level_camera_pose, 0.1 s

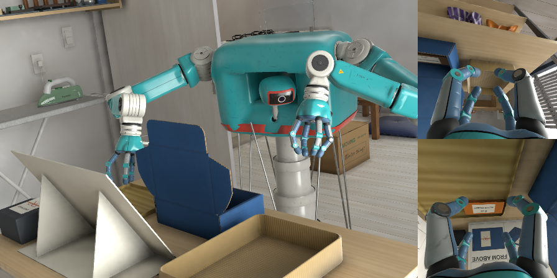R -290 483 1472, -16 95 -27, 3 -27 -96, 88, tips 0 -51 123, 51 0 123, 0 51 123, -51 0 123. L 200 397 1268, -25 90 -35, 94 31 13, 38, tips 0 25 123, 26 0 123, 0 -26 123, -26 0 123. Base. Camera 584, -3 26 97, 99 12 0
R428621618484595473503473404088t500500500i500500500m500500500r500500500 L550599567475590465594531513038t500500500i500500500m500500500r500500500 B500500500

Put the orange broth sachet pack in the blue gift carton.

R422623613483595472503473404088
